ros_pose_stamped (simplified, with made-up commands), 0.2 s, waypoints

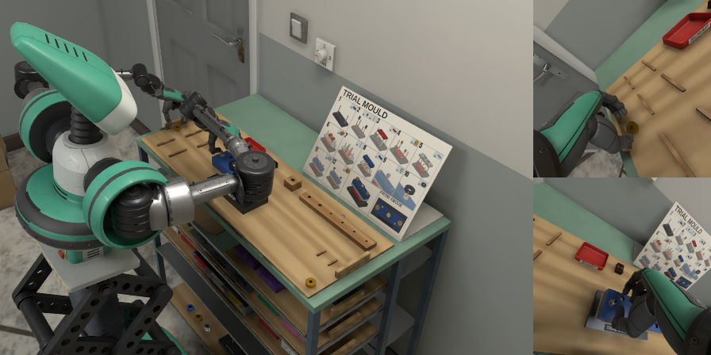R 471 65 122, -3 5 -100, 98 -20 -4, 12, tips 17 28 106, 18 65 107, 6 43 70, -10 41 62, -21 40 56. L 504 416 53, 0 0 -100, -100 10 0, 37, tips 15 -21 125, 24 -73 125, 6 -73 125, -10 -40 66, -21 -39 59. Base. Camera -306 -1141 1121, 49 63 -61, 79 -61 0
right_pose: {position: {x: 0.4711, y: 0.0645, z: 0.1224}, orientation: {x: -0.775, y: -0.631, z: -0.003, w: 0.029}}
right_gripper: {position: 0.0117}
right_thumb: {thumb_x: 0.0171, thumb_y: 0.0276, thumb_z: 0.1064}
right_index: {index_x: 0.0176, index_y: 0.0652, index_z: 0.1071}
right_middle: {middle_x: 0.0064, middle_y: 0.0433, middle_z: 0.0696}
right_ring: {ring_x: -0.0101, ring_y: 0.0408, ring_z: 0.0620}
right_little: {little_x: -0.0214, little_y: 0.0398, little_z: 0.0560}
left_pose: {position: {x: 0.5043, y: 0.4161, z: 0.0530}, orientation: {x: 0.672, y: -0.740, z: -0.001, w: 0.001}}
left_gripper: {position: 0.0375}
left_thumb: {thumb_x: 0.0152, thumb_y: -0.0208, thumb_z: 0.1245}
left_index: {index_x: 0.0238, index_y: -0.0734, index_z: 0.1255}
left_middle: {middle_x: 0.0062, middle_y: -0.0732, middle_z: 0.1254}
left_ring: {ring_x: -0.0099, ring_y: -0.0405, ring_z: 0.0662}
left_little: {little_x: -0.0209, little_y: -0.0395, little_z: 0.0591}
base: {forward: 0.0000, left: 0.0000, turn_left: 0.000}

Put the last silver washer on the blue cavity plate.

right_pose: {position: {x: 0.4897, y: 0.0277, z: 0.1310}, orientation: {x: -0.820, y: -0.572, z: -0.001, w: 0.023}}
right_gripper: {position: 0.0128}
right_thumb: {thumb_x: 0.0171, thumb_y: 0.0274, thumb_z: 0.1065}
right_index: {index_x: 0.0174, index_y: 0.0665, index_z: 0.1071}
right_middle: {middle_x: 0.0065, middle_y: 0.0434, middle_z: 0.0731}
right_ring: {ring_x: -0.0101, ring_y: 0.0400, ring_z: 0.0647}
right_little: {little_x: -0.0214, little_y: 0.0398, little_z: 0.0580}
left_pose: {position: {x: 0.5043, y: 0.4159, z: 0.0532}, orientation: {x: 0.672, y: -0.740, z: -0.001, w: 0.001}}
left_gripper: {position: 0.0379}
left_thumb: {thumb_x: 0.0153, thumb_y: -0.0205, thumb_z: 0.1245}
left_index: {index_x: 0.0239, index_y: -0.0732, index_z: 0.1254}
left_middle: {middle_x: 0.0062, middle_y: -0.0732, middle_z: 0.1252}
left_ring: {ring_x: -0.0100, ring_y: -0.0405, ring_z: 0.0666}
left_little: {little_x: -0.0214, little_y: -0.0396, little_z: 0.0591}
